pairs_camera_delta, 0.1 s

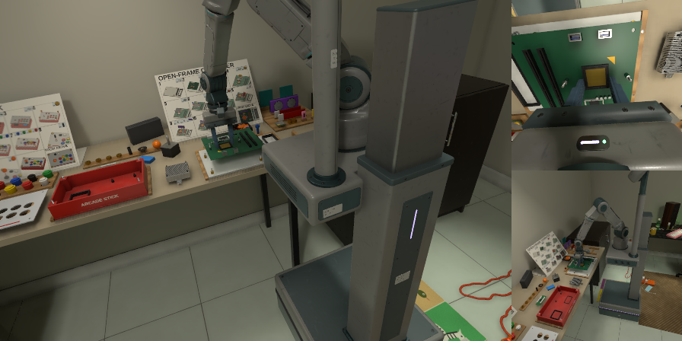R -116 -103 1089, 10 85 52, -94 25 -22, 46. Base. Camera 544, -11 -85 -52

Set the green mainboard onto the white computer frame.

position x=-12 y=+15 z=+5 rotation rx=+0.1 ry=-0.2 rz=+0.1 grip=-10 | base forward=+0 left=+0 turn_left=+0.0
